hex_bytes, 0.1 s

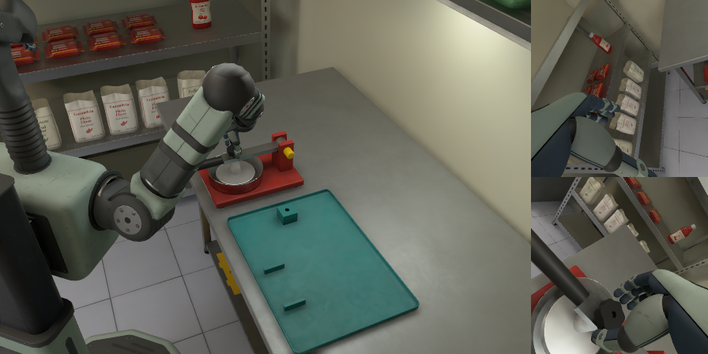R -90 787 1077, 1 100 0, -39 1 92, 49, tips 13 9 104, 18 70 105, 3 70 105, -10 70 103. L -651 595 1233, 0 100 0, -33 0 -94, 81, tips 13 10 103, 18 -89 104, 3 -89 105, -11 -90 102. Base. Camera 915, 0 64 77, 100 1 0

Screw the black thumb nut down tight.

8037FC8027F67FE57064B800800800800800800800800800800800800800800800800800800000800800800800800800800800800800800800800800800
